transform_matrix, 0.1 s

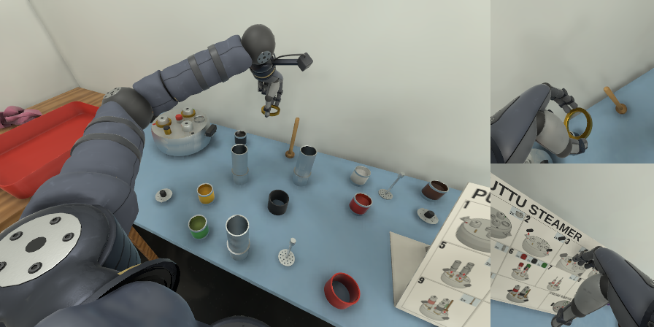R 451 -401 239, 0 0 -100, 100 0 0, 96, tips 15 -12 123, 21 106 124, 4 106 125, -13 107 122, -28 104 102. L 627 304 218, 1 0 -100, -98 -20 -1, 53, tips 15 -8 124, 24 -76 126, 6 -76 125, -10 -43 56, -22 -41 51. Base. Head 35 45. Camera 117 47 533, 58 41 -71, 57 -82 0
right matrix: 0.000 1.000 0.000 0.451 1.000 0.000 0.001 -0.401 0.001 0.000 -1.000 0.239; gripper: 0.096; thumb: 0.015 -0.012 0.123; index: 0.021 0.106 0.124; middle: 0.004 0.106 0.125; ring: -0.013 0.107 0.122; little: -0.028 0.104 0.102
left matrix: 0.204 -0.979 0.006 0.627 -0.979 -0.204 0.002 0.304 -0.001 -0.006 -1.000 0.218; gripper: 0.053; thumb: 0.015 -0.008 0.124; index: 0.024 -0.076 0.126; middle: 0.006 -0.076 0.125; ring: -0.010 -0.043 0.056; little: -0.022 -0.041 0.051
base: 0.000 0.000 0.000
head: 0.612 0.787

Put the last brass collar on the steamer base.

right matrix: 0.000 1.000 0.000 0.451 1.000 0.000 0.000 -0.401 0.000 0.000 -1.000 0.239
left matrix: 0.109 -0.994 0.006 0.611 -0.994 -0.109 0.001 0.341 -0.001 -0.006 -1.000 0.220; gripper: 0.038; thumb: 0.015 -0.018 0.123; index: 0.023 -0.070 0.124; middle: 0.006 -0.072 0.124; ring: -0.010 -0.043 0.055; little: -0.021 -0.041 0.051
